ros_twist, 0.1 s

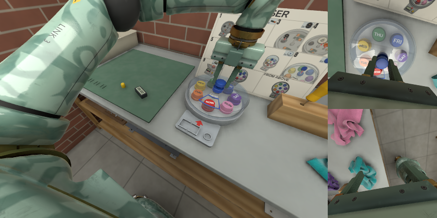R 359 -523 218, 0 0 -100, -100 -1 0, 110. L 604 38 106, 0 1 -100, 1 -100 -1, 32. Base. Head 32 50. Camera 237 41 331, 54 34 -77, 53 -85 0

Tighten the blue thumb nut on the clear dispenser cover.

right_twist: {linear: {x: 0.000, y: 0.000, z: 0.000}, angular: {x: 0.00, y: 0.00, z: 0.00}}
right_gripper: {position: 0.110}
left_twist: {linear: {x: 0.000, y: 0.000, z: 0.000}, angular: {x: 0.00, y: 0.00, z: 0.00}}
left_gripper: {position: 0.044}
cmd_vel: {linear: {x: 0.000, y: 0.000}, angular: {z: 0.00}}
head: {pan: 0.00, tilt: 0.00}
